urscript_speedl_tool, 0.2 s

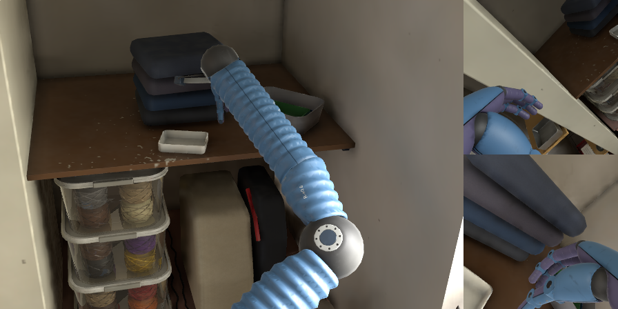R -14 626 1416, 2 97 25, 14 -25 96, 31, tips 15 19 144, 23 65 142, 6 64 142, -10 65 138. L -483 452 1018, 0 100 0, 24 0 -97, 116, tips 15 27 139, 23 -111 142, 6 -111 142, -10 -112 137. Camera 718, 1 47 88, 100 -2 0

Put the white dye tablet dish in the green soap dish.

speedl(in_tool([0.174, -0.148, 0.012, -0.09, 0.05, -0.37]), a=5) # right
rq_move(188) # right
set_thumb([0.000, 0.000, 0.000]) # right
set_index([0.000, 0.000, 0.000]) # right
set_middle([0.000, 0.000, 0.000]) # right
set_ring([0.000, 0.000, 0.000]) # right
speedl(in_tool([0.000, 0.000, 0.000, 0.00, 0.00, 0.00]), a=5) # left
rq_move(0) # left
set_thumb([0.000, 0.000, 0.000]) # left
set_index([0.000, 0.000, 0.000]) # left
set_middle([0.000, 0.000, 0.000]) # left
set_ring([0.000, 0.000, 0.000]) # left
